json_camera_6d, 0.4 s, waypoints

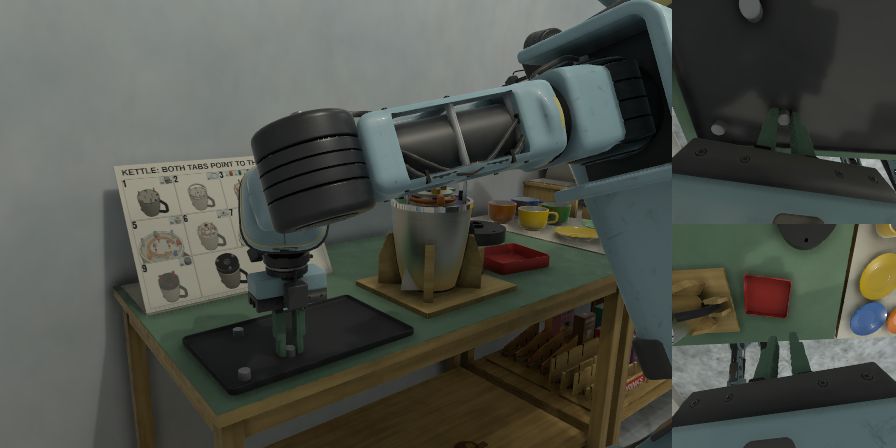R 469 -195 1226, 1 97 22, 71 -17 69, 16. L -72 190 823, 1 97 23, 90 -11 43, 17. Base. Camera 395, 0 -97 -23
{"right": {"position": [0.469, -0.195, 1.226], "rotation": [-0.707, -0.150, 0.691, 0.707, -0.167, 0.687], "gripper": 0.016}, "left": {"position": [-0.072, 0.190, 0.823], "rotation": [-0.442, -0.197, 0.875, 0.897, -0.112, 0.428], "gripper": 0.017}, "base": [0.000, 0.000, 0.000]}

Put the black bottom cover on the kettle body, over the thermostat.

{"right": {"position": [0.455, -0.175, 1.273], "rotation": [-0.628, -0.166, 0.761, 0.779, -0.149, 0.610], "gripper": 0.061}, "left": {"position": [-0.063, 0.136, 0.822], "rotation": [-0.450, -0.197, 0.871, 0.893, -0.113, 0.436], "gripper": 0.011}, "base": [-0.001, 0.000, 0.000]}
